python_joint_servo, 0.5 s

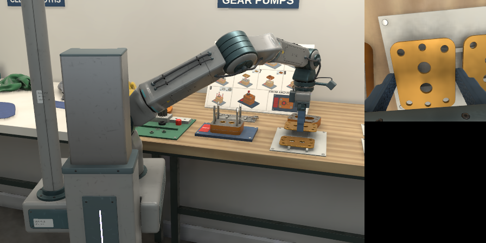R joints -86 -57 -125 67 -45 76 64, 302 -591 38, 0 0 -100, -95 30 0, 84. Torso joints 447. Camera -1068 -212 492, 95 2 -31, 2 -100 -1
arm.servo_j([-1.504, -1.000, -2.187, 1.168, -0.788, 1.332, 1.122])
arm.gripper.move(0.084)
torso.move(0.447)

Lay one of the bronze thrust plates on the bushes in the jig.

arm.servo_j([-1.406, -0.762, -2.065, 1.424, -0.676, 1.350, 1.244])
arm.gripper.move(0.073)
